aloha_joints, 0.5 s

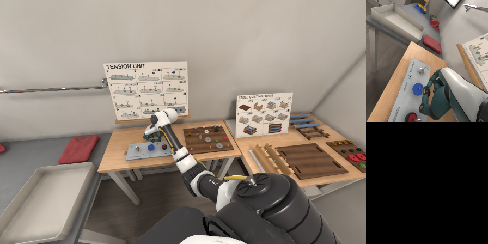R joints 29 7 91 33 -92 -39, 549 -196 895, -1 1 -100, 69 73 0, 13, tips 18 27 107, 18 65 108, 6 45 64, -10 42 58, -22 42 52. Torso joints 375. Base. Head -37 41. Camera 70 -54 1483, 59 -45 -67, -60 -80 1
[0.514, 0.126, 1.597, 0.583, -1.612, -0.677, 0.13, 0.018, 0.027, 0.107, 0.018, 0.065, 0.108, 0.006, 0.045, 0.064, -0.010, 0.042, 0.058, -0.022, 0.042, 0.052, 0.375, 0.000, 0.000, 0.000, -0.642, 0.719]

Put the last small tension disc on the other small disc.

[0.683, -0.085, 1.246, 0.412, -1.465, -0.815, 0.00, 0.017, 0.030, 0.106, 0.018, 0.060, 0.106, 0.006, 0.045, 0.064, -0.010, 0.041, 0.058, -0.022, 0.042, 0.052, 0.375, 0.000, 0.000, 0.001, -0.642, 0.719]
